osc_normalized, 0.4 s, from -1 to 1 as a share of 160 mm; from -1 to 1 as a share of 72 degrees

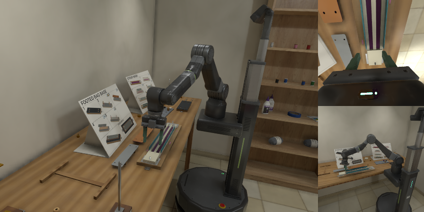R 331 632 86, 0 11 -99, -100 -3 0, 66. Base. Camera 68 1531 571, 25 -92 -31, -96 -28 6

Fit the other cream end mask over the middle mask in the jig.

[0.268, -0.583, 0.045, -0.017, -0.002, 0.066, -0.38, 0.000, 0.000, 0.000]
